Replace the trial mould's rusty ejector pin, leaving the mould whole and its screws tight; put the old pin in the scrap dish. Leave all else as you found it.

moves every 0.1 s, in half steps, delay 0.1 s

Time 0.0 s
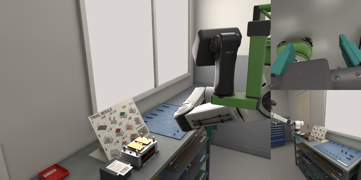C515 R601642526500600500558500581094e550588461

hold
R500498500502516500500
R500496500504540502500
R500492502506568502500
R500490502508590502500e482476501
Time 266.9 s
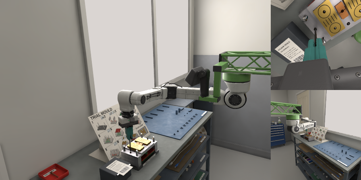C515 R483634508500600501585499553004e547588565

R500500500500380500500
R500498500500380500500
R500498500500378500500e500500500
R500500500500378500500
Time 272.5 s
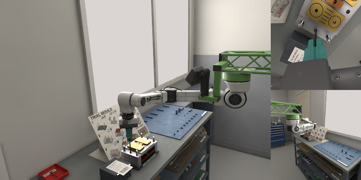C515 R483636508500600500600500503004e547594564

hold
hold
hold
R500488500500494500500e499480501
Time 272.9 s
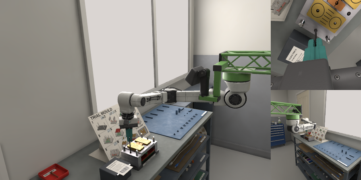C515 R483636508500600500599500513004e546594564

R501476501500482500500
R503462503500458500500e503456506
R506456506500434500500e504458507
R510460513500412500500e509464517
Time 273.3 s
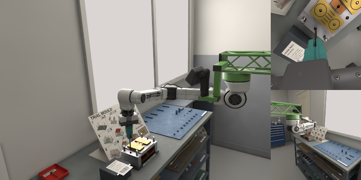C515 R483631508500600501594500534004e547589564

R517472520499396499500e512462525
R520480525499388499500e516474535
R523492528500386500500e513492532
R524496529500386500500e515508537
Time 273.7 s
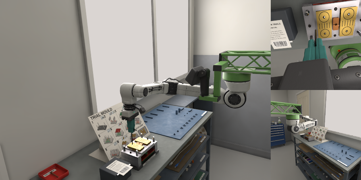C515 R487626513500600500545500589004e549582570

R526498531500386500500e517502539
R524498532501388499500e522480538
R526502534501388499500e520482534
R527500532500386500500e520502537
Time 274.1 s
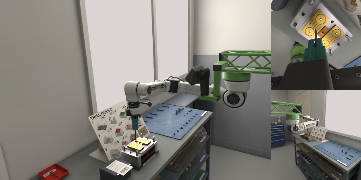C515 R492626519500600500465500593004e553581578

R526498534500386500500e520510537
R526498531500386500500e519502532
R526500531501386499500e524484532
R527498532500386500500e524490535
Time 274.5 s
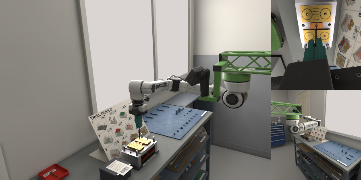C515 R498626526500600500407500537004e557581585

R526498534500386500500e523504534
R524498532500386500500e522516532
R526502531501386499500e526500531
R527500532501386499500e529484531
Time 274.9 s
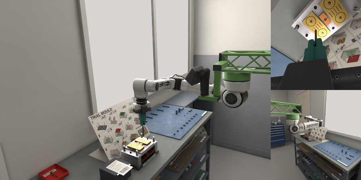C515 R503625533500600500410500456004e563581593

R527500532500388500500e529492531
R523500528500394500500e524508527
R519506524500404500500e520518522
R514518517500436500500
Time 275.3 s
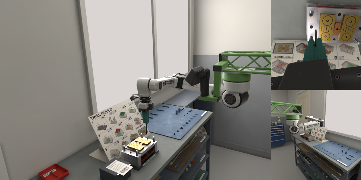C515 R508626539500600500469500405004e568580599

R509526511500468500500
R504520504
R501506501
hold
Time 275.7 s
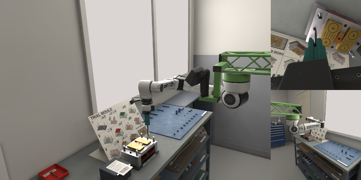C515 R510630541500600500491500400004e570584601

hold
R496508504500500497500
R493514507
R494518506
R499514501
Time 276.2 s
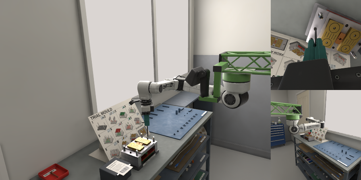C515 R509632542501600500490500400004e570585601

R500512500
R500510500
R500510500
R500508500
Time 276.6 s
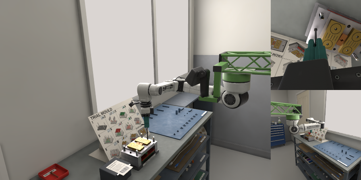C515 R509635542501600500490500400004e570587601

R500508500
hold
hold
hold
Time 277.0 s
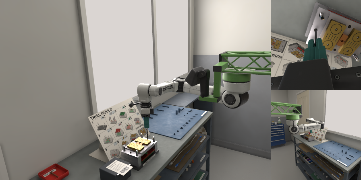C515 R509635543501600500490500400004e570588601

R501496499
R501492499500496500500
R501490499500484500500
R500494500500474500500
R500504500500480500500
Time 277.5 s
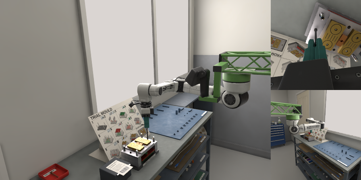C515 R509634542501600500495500400004e570588601

R500508500
R501506499500498500500
hold
hold
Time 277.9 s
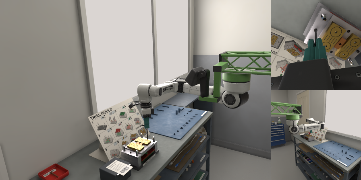C515 R509635542501600500504500400004e570589601

R501502501499546499500
R501502501499592499500e501498501
R501502501499612499500
R500502500500614500500e500490500
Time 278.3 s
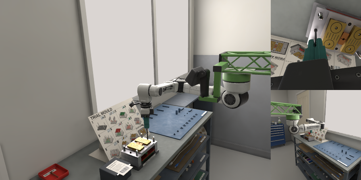C515 R509635543501600500473500404004e570589602

R501502499500614500500
R501502499500614500500e503486500
R500502500499614499500
R500502500499614499500
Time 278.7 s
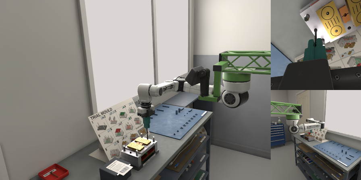C515 R509636543500600499411500455004e571586602

R501502499500614500500e501486501
R501502499500614500500
R501502499500614500500e501486501
R501502499499614499500
